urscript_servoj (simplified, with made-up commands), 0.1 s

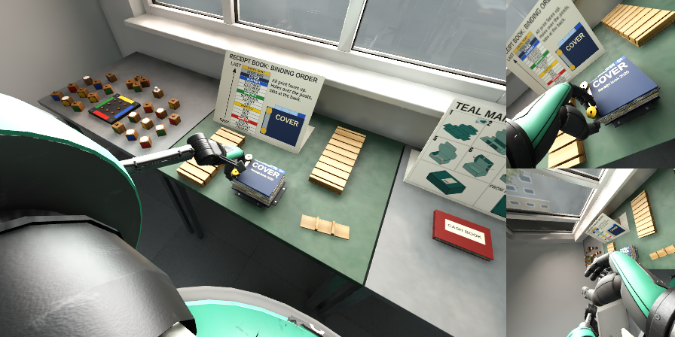R joints 59 74 -50 111 -27 49 -117, 424 -122 1338, -29 92 26, 70 39 -60, 19, tips 15 30 124, 24 64 125, 6 64 125, -10 40 66, -22 39 59. L joints 0 56 -25 99 30 -42 35, 439 347 837, -1 0 -100, -100 -3 1, 30, tips 15 -24 124, 24 -70 125, 6 -69 125, -10 -40 66, -21 -39 59. Torso joints 390. Base. Head 32 50. Camera 71 41 1443, 53 34 -78, 53 -85 -1
right: servoj([1.0352, 1.2928, -0.8813, 1.9367, -0.4687, 0.8571, -2.0425])
right: rq_move(204)
right: set_thumb([0.015, 0.030, 0.124])
right: set_index([0.024, 0.064, 0.125])
right: set_middle([0.006, 0.064, 0.125])
right: set_ring([-0.010, 0.040, 0.066])
right: set_little([-0.022, 0.039, 0.059])
left: servoj([0.0068, 0.9711, -0.4392, 1.7222, 0.5241, -0.7389, 0.6139])
left: rq_move(175)
left: set_thumb([0.015, -0.024, 0.124])
left: set_index([0.024, -0.070, 0.125])
left: set_middle([0.006, -0.069, 0.125])
left: set_ring([-0.010, -0.040, 0.066])
left: set_little([-0.021, -0.039, 0.059])
set_torso([0.390])
set_base([0.000, 0.000, 0.0000])
set_head([0.5590, 0.8770])

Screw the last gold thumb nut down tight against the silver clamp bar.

right: servoj([1.0351, 1.2914, -0.8823, 1.9344, -0.4696, 0.8576, -2.0422])
right: rq_move(205)
right: set_little([-0.021, 0.039, 0.059])
left: servoj([-0.0145, 0.7500, -0.3412, 1.7581, 0.1425, -1.0831, 1.0389])
set_base([0.000, 0.000, 0.0001])
